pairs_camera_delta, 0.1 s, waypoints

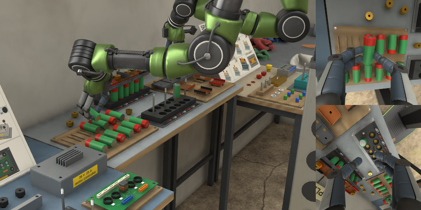R 58 -145 1604, 1 93 36, 49 31 -81, 28, tips 0 -23 145, 12 22 147, -12 22 146. L -197 21 1383, -21 78 59, 63 -36 69, 20, tips 0 18 145, 12 -19 146, -12 -19 146. Base. Camera 1463, 2 -93 -37

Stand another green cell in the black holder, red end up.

R: position x=-19 y=-10 z=-62 rotation rx=+0.1 ry=+3.7 rz=+1.6 grip=+2 thumb thumb_x=+0 thumb_y=+0 thumb_z=+0 index index_x=+0 index_y=+1 index_z=+0 middle middle_x=+0 middle_y=+1 middle_z=+0 | L: position x=+40 y=-28 z=+9 rotation rx=+13.7 ry=-1.5 rz=+12.2 grip=-15 thumb thumb_x=+0 thumb_y=-12 thumb_z=-4 index index_x=+0 index_y=+9 index_z=-3 middle middle_x=+0 middle_y=+9 middle_z=-3 | base forward=+0 left=+0 turn_left=+0.0
